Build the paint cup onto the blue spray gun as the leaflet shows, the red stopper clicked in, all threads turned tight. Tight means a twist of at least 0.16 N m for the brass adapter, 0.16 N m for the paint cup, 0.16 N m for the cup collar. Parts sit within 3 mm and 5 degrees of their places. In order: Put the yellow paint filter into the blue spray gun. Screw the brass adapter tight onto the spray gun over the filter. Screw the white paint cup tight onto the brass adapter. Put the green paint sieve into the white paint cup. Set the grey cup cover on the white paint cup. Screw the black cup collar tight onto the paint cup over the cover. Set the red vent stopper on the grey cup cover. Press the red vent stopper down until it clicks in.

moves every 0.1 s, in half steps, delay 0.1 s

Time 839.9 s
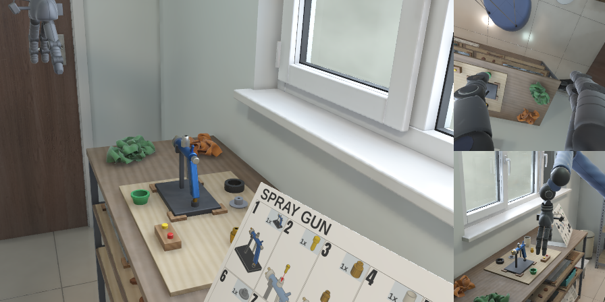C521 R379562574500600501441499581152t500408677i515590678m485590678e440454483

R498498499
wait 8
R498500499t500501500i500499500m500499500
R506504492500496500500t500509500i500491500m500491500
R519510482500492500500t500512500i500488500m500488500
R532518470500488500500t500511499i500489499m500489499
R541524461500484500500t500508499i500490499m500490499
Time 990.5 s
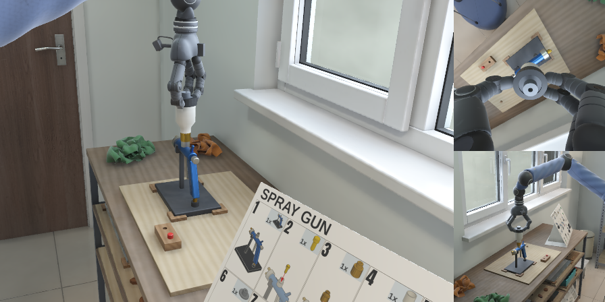C521 R477580548501600500542500591050t500463665i515535662m485535662e482473439

R494494499502560501500e482472501
R498496499502546501500
R502496496500532500500i500493498m500487496
R502496494500518500500
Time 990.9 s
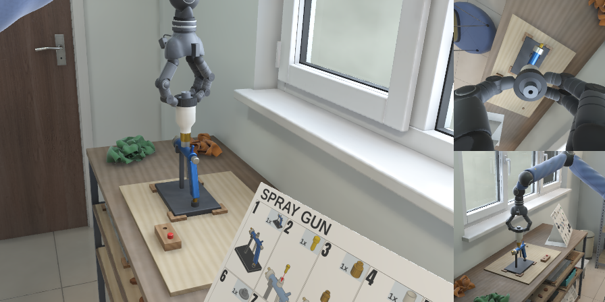C521 R476580548500600500571500571050t500463665i515534662m485537662e480469440

hold
hold
hold
Rt500508497i500495499m500492498
Rt500502499i500498499m500497499
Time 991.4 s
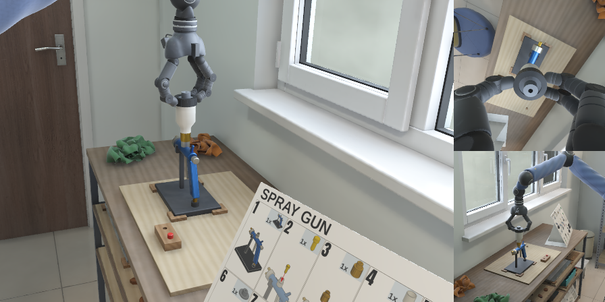C521 R476580548500600500572500569050t500463665i515535662m485537662e480470440

Rt500499502i500501502m500501502
Rt500498504i500502504m500502504
Rt500497505i500503506m500504506
R496500500t500495506i500503507m500505507
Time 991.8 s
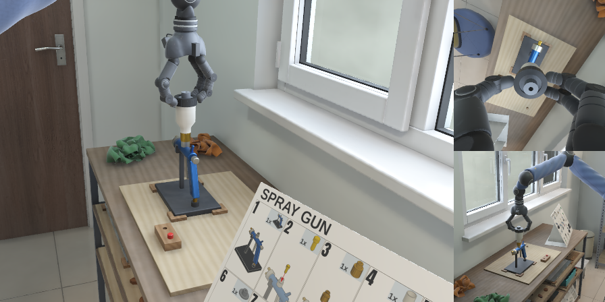C521 R477580547500600500573500569056t500460669i515539666m485540666e481470439

Rt500497504i500504508m500504507
Rt500498501i500503505
Rt500500499i500501502m500500502
Rt500500498i500500499m500499500
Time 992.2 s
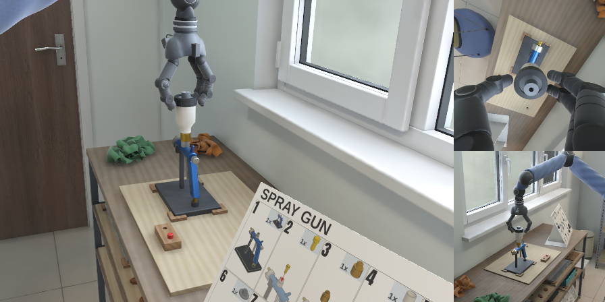C521 R477580548500600500572500569064t500457672i515543674m485544673e481470440

Rt500499499i500500499
hold
hold
R497490501
R497480501
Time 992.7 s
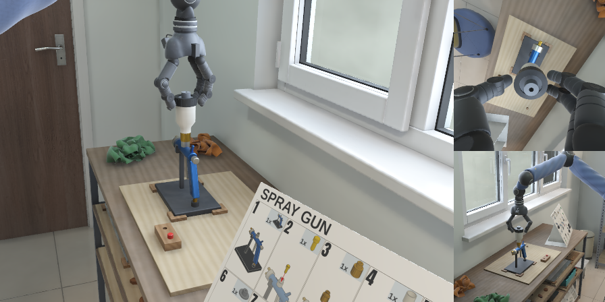C521 R477579548500600500572500569064t500456671i515543673m485543673e480470439

R496468500
R497460497t500502497i500496494m500495494e490482493
R503460488501498498500t500508491i500488487m500488487e489480484
R510466476500496500500t500512488i500489489m500488489e496484474
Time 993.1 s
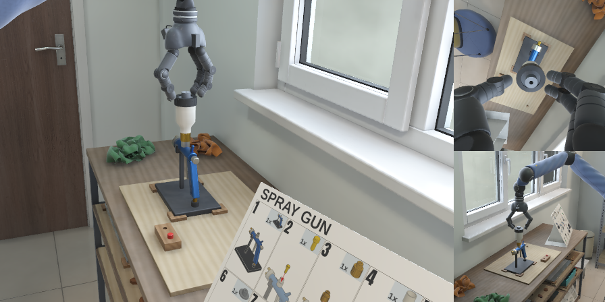C521 R477572547501600501572499569054t500459668i515536666m485537666e478465437

R517474461500494500500i500490494m500490494
R517484451500492500500i500491498m500491498
R517498442500488500500t500502499i500494500m500494500
R515510437498482499500t500503500i500495500m500495500e513504445
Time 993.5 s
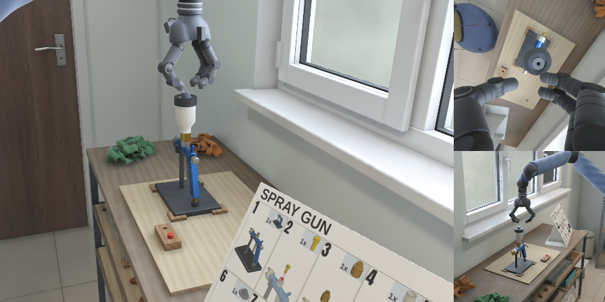C521 R481569536500600501567499574033t500469658i515525660m485525660e480464426

R509526434498476499500t500506500i500495500m500495500e515508445
R505540433500472500500t500506500e519518441
R502556431500470500500e524528441
R495568430500466500500t500504500e526534446
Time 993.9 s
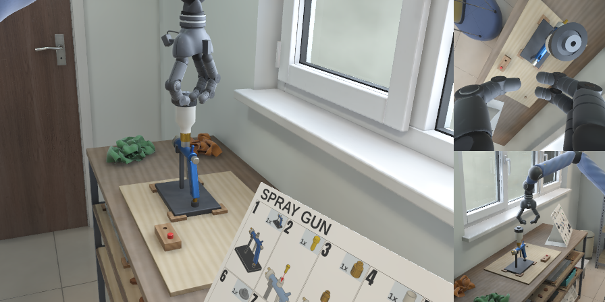C521 R484578521501600501551499586023t500475659i515520660m485520660e483467413

R491578431498462499500t500504500e526536450
R488584433498460499500t500500499i500499500m500499500e526540455
R485590435500458500500t500502498i500496499m500496499e525544457
R483592438500458500500t500501499i500499499m500499499e526546461
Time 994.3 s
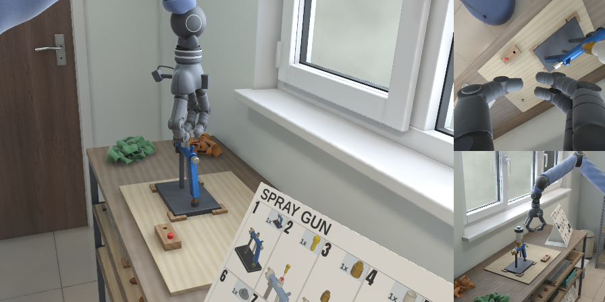C521 R481600505501600501519499598017t500478657i515518660m485518660e489475403

R482594442500458500500t500501501i500501500m500501500e525548467
R480592446500460500500e534570467
R480588450500462500500e539586467
R481586454500464500500
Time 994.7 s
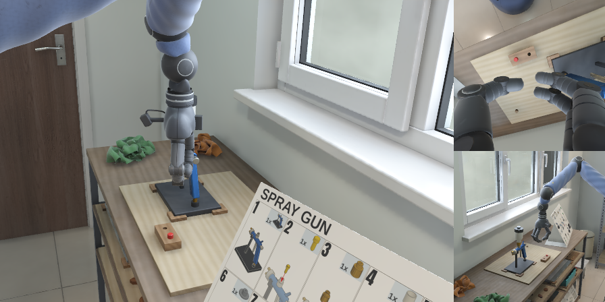C521 R478618494501600501492499600018t500478659i515519660m485519660e495488396

R482576462500468500500
R481566468500472500500e520562485
R486554477500478500500e521570481
R491544481500484500500e516556483
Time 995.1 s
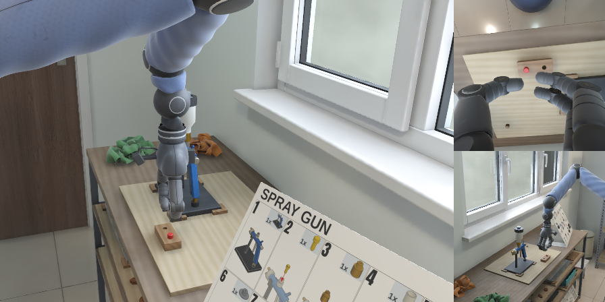C521 R475635487500600501470499595018t500478659i515520660m485520660e500501392

R494526489
R495512496
R497502501
hold
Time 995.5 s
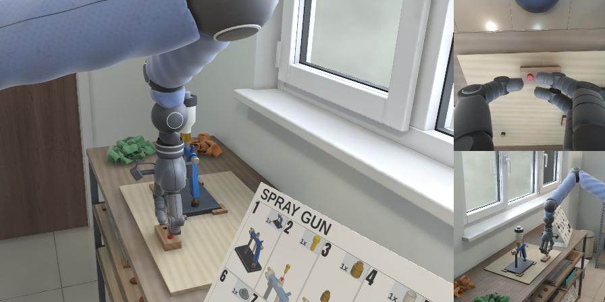C521 R475638486500600501468499595018t500478659i515520660m485520660e501505391

hold
R498504499
R499510497
R497518497
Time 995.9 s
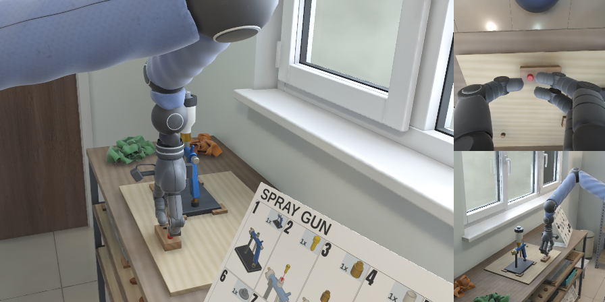C521 R475640485500600501468499595018t500478659i515520660m485520660e501506391

R496522498
R498520499
R497516501
R497512501
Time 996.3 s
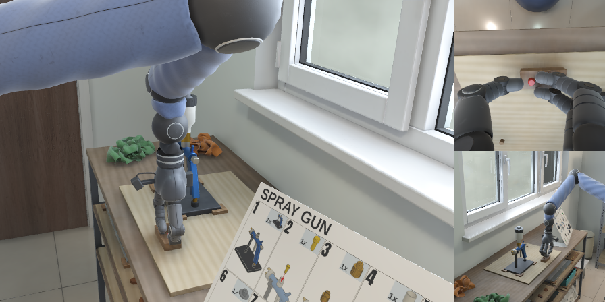C521 R475645485500600501468499595018t500478659i515520660m485520660e502509392

R497506501
hold
R497500501
hold
Rm500500501
Rt500504501i500496501m500496501
Rt500505500
